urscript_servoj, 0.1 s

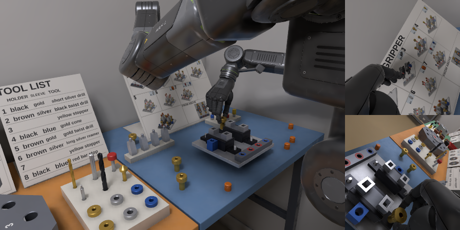R joints 48 19 -49 70 81 -87 -78, 462 -64 94, 0 1 -100, -38 93 1, 12, tips 13 28 124, 16 65 125, 6 45 70, -10 42 62, -22 40 56. L joints 63 8 -35 60 36 -76 2, 660 83 252, 0 0 -100, -91 42 0, 96, tips 15 12 123, 21 -106 124, 4 -106 125, -13 -107 122, -28 -104 102. Torso joints 396. Base. Camera -187 456 425, 84 -42 -36, -46 -88 -4
servoj([0.8383, 0.3284, -0.8485, 1.2192, 1.4184, -1.5141, -1.3559]) # right
rq_move(224) # right
set_thumb([0.013, 0.028, 0.124]) # right
set_index([0.016, 0.065, 0.125]) # right
set_middle([0.006, 0.045, 0.070]) # right
set_ring([-0.010, 0.042, 0.062]) # right
set_little([-0.022, 0.040, 0.056]) # right
servoj([1.1064, 0.1432, -0.6027, 1.0533, 0.6302, -1.3238, 0.0285]) # left
rq_move(0) # left
set_thumb([0.015, 0.012, 0.123]) # left
set_index([0.021, -0.106, 0.124]) # left
set_middle([0.004, -0.106, 0.125]) # left
set_ring([-0.013, -0.107, 0.122]) # left
set_little([-0.028, -0.104, 0.102]) # left
set_torso([0.396])
set_base([0.000, 0.000, 0.0000])

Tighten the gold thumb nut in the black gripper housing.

servoj([0.8363, 0.3312, -0.8483, 1.2252, 1.4185, -1.5157, -1.3516]) # right
rq_move(212) # right
set_thumb([0.015, 0.024, 0.123]) # right
set_index([0.015, 0.068, 0.125]) # right
set_little([-0.021, 0.040, 0.056]) # right
servoj([1.1058, 0.1436, -0.6029, 1.0559, 0.6298, -1.3249, 0.0297]) # left
set_base([0.000, 0.000, 0.0001])
